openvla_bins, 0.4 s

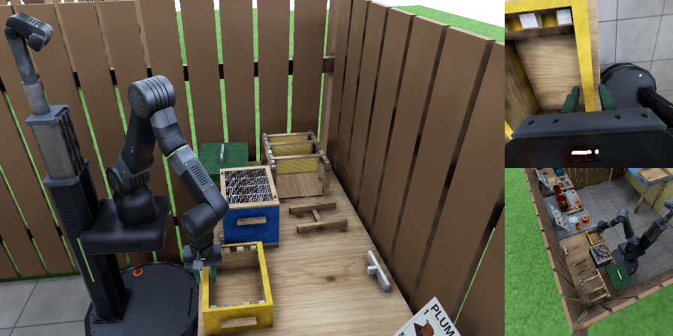R -141 338 1108, 3 86 51, -99 7 -7, 36. Base. Camera 948, -3 -85 -52

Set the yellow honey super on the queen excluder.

129 153 143 128 128 128 84 128 128 128
